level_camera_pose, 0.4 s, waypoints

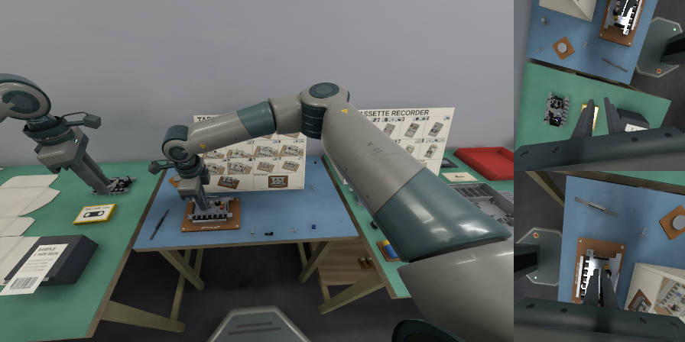R -182 501 340, 0 100 0, -6 0 100, 5. L -451 387 329, 0 100 0, 45 -1 -89, 23. Base. Camera 557, 0 70 71, 100 0 0
R454625335500600500494500600005 L387597332500600500545499411023 B500500500

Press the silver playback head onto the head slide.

R458619335500600500493500600009 L392599340500600500546500411023
